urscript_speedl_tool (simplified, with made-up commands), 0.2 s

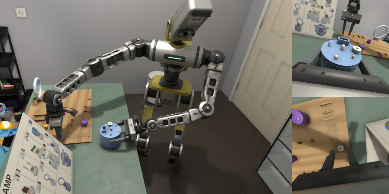R -353 749 741, 0 100 1, 25 1 -97, 36. L -108 749 759, -96 20 -19, -20 1 98, 103. Base. Camera 798, 5 56 83, 100 -9 0

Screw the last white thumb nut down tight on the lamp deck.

right: speedl(in_tool([-0.002, 0.000, 0.012, -0.04, 0.01, 0.00]), a=5)
right: rq_move(172)
left: speedl(in_tool([0.000, 0.000, 0.000, 0.00, 0.00, 0.00]), a=5)
left: rq_move(34)
set_base([0.000, 0.000, 0.00])
